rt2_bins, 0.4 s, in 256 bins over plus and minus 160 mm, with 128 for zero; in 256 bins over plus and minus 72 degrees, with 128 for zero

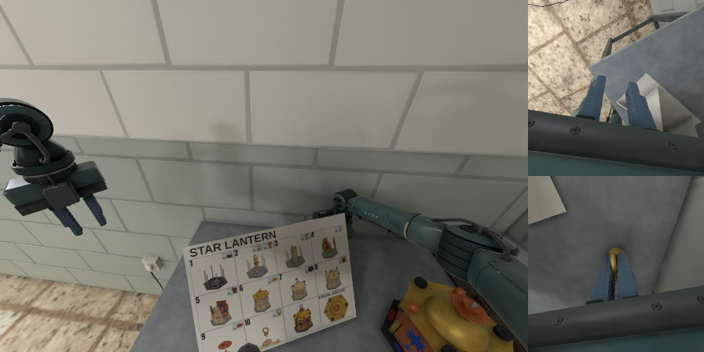R 568 -306 29, 1 -1 -100, 99 14 0, 6. L 411 336 336, 0 1 -100, 62 -78 0, 28. Base. Camera 119 -6 618, 85 -6 -53, -7 -100 0

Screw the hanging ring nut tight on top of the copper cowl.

0 128 128 147 128 128 128 255 128 128 128 128 128 128 190 128 128 128
